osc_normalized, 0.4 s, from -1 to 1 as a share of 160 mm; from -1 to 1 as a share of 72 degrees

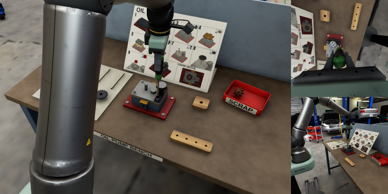R 563 29 250, 0 0 -100, -97 -23 0, 33. Camera -47 -217 741, 64 31 -70, 43 -90 -1

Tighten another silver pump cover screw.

[-0.001, 0.001, -0.032, -0.002, 0.001, 0.432, 0.98]
